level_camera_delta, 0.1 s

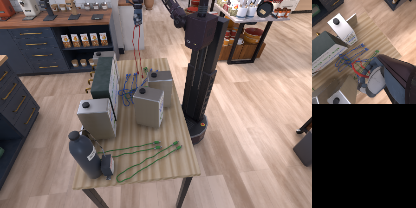R -138 479 1251, 13 60 -79, -24 79 56, 0, tips 14 27 91, 16 41 91, 6 38 53, -9 36 47, -18 35 42. Base. Camera 1830, 0 71 70, 100 0 0

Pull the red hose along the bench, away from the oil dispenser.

R500500500t501507498i501493496m500500500r500499500l501499501 B500500500
